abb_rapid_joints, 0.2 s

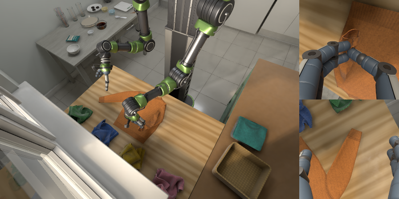R joints 19 -10 130 38 -88 93, 484 -292 1008, 46 -19 -87, -39 -92 0, 126, tips 0 -75 146, 12 74 147, -12 74 147. L joints -18 22 80 14 -94 119, 570 89 903, -7 41 -91, 15 -90 -41, 0, tips 0 5 142, 12 -6 144, -12 -6 144. Torso joints 698. Base. Camera 820 407 1833, -40 -35 -85, -57 82 -7
T_ROB_R: MoveAbsJ [19.0,-10.0,130.0,38.1,-88.1,92.7], vmax, fine, tool0;
T_ROB_R: g_MoveTo 126.1;
T_ROB_R: Set_thumb [0.0,-74.8,145.6];
T_ROB_R: Set_index [11.5,73.6,146.7];
T_ROB_R: Set_middle [-11.5,73.6,146.7];
T_ROB_L: MoveAbsJ [-17.9,21.7,79.8,13.8,-93.9,119.1], vmax, fine, tool0;
T_ROB_L: g_MoveTo 0.0;
T_ROB_L: Set_thumb [0.0,5.4,141.8];
T_ROB_L: Set_index [11.5,-6.3,144.4];
T_ROB_L: Set_middle [-11.5,-6.2,144.2];
Set_torso [697.9];
Set_base [0.0,0.0,0.0];

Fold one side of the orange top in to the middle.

T_ROB_L: MoveAbsJ [-20.5,23.9,72.3,11.4,-89.2,120.8], vmax, fine, tool0;
T_ROB_L: Set_thumb [0.0,-7.5,135.1];
T_ROB_L: Set_index [11.5,4.8,138.9];
T_ROB_L: Set_middle [-11.5,4.8,139.0];
